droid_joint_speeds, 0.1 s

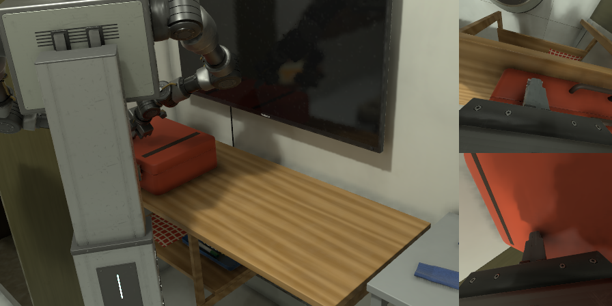R joints 46 26 -91 91 -13 -42 -14, 534 -52 899, 54 38 -76, -62 -43 -66, 0. L joints 39 12 -99 92 -29 -52 77, 338 -45 825, 25 -35 -91, 82 57 1, 0. Torso joints 938. Base. Camera -1388 -179 1727, 89 -11 -44, -16 -99 -7

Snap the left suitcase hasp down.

[0.00, 0.00, 0.00, 0.00, 0.00, 0.00, 0.00, 1.00, 0.00, -0.06, 0.01, -0.10, 0.00, 0.04, -0.02, 1.00, 0.000, 0.000, 0.000, 0.00]
